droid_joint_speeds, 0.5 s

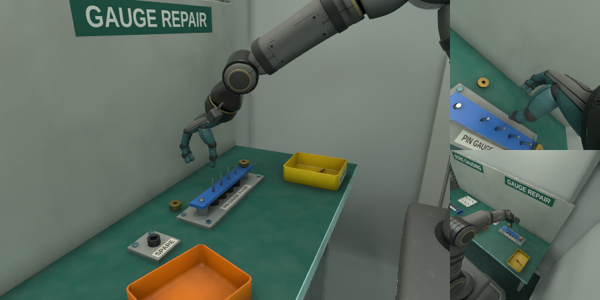R joints 4 23 10 100 -25 24 29, 575 34 887, -1 -1 -100, 100 -9 -1, 50, tips 13 8 104, 20 71 106, 6 70 105. Torso joints 462. Base. Camera 199 552 1142, 48 -80 -35, -86 -51 -3

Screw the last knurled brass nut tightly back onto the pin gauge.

[0.82, 0.81, 1.22, -0.57, 0.20, 0.54, -2.00, 0.37, 0.000, 0.000, 0.000, 0.000, 0.000, 0.000, 0.000, 0.000, 0.000, 0.000, 0.000, 0.000, 0.000]
